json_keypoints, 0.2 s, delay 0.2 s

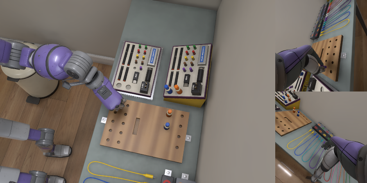R 362 -192 130, -10 0 -99, 99 0 -10, 96, tips 15 -12 123, 21 106 124, 4 106 125, -13 107 122. L 464 180 49, 26 22 -94, -64 77 0, 0, tips 15 -38 125, 16 -58 126, 6 -44 69, -10 -40 61. Base. Camera 572 -119 914, -4 37 -93, 100 7 -2
{"right": {"points": [373.9, -191.7, 248.9, 304.0, -192.0, 135.4, 419.4, -192.0, 123.7], "thumb": [14.9, -12.0, 123.1], "index": [21.1, 105.6, 124.2], "middle": [3.9, 106.3, 125.3], "ring": [-12.5, 106.7, 121.6]}, "left": {"points": [432.6, 153.7, 161.3, 457.8, 187.8, 48.6, 470.6, 172.4, 48.6], "thumb": [15.1, -37.7, 124.6], "index": [16.2, -57.9, 125.8], "middle": [6.4, -44.1, 69.3], "ring": [-9.9, -40.5, 61.3]}, "base": [0.0, 0.0, 0.000]}

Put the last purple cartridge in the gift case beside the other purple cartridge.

{"right": {"points": [373.6, -191.7, 249.1, 303.7, -192.1, 135.6, 419.1, -192.0, 123.8]}, "left": {"points": [471.8, 259.9, 170.1, 485.5, 284.8, 53.1, 498.2, 269.4, 53.0], "thumb": [15.2, -42.6, 123.3], "index": [16.9, -53.4, 124.5], "middle": [6.3, -44.0, 68.8], "ring": [-9.8, -41.3, 60.2]}}
